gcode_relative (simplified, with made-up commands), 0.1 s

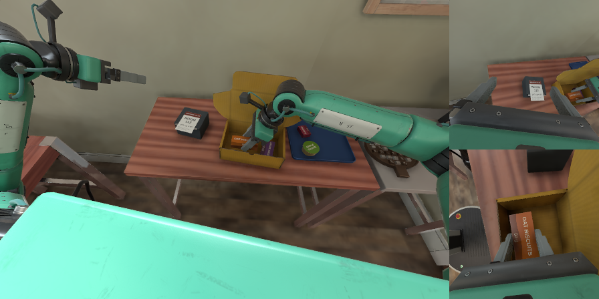R 498 19 65, -3 42 -91, 100 5 -1, 43. L 496 366 265, 74 -29 -61, -28 -95 12, 110. Base. Camera 125 16 532, 57 12 -81, 20 -98 0

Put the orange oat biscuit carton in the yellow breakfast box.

T1 G91 G1 X0.2 Y-0.6 Z-14.2 A0.0 B0.0 C0.0 S38.5
